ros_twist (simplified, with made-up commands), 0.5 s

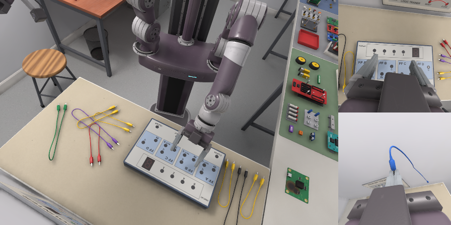R 610 -403 549, 94 -5 -34, -17 -92 -34, 3. L 570 88 164, 53 -23 -82, -39 -92 1, 90. Base. Camera 841 -3 806, -56 0 -83, -18 97 12

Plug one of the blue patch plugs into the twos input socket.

right_twist: {linear: {x: -0.004, y: -0.020, z: 0.003}, angular: {x: 0.00, y: -0.02, z: 0.00}}
right_gripper: {position: 0.000}
left_twist: {linear: {x: 0.000, y: 0.000, z: 0.000}, angular: {x: 0.00, y: 0.00, z: 0.00}}
left_gripper: {position: 0.090}
cmd_vel: {linear: {x: 0.000, y: 0.000}, angular: {z: 0.000}}
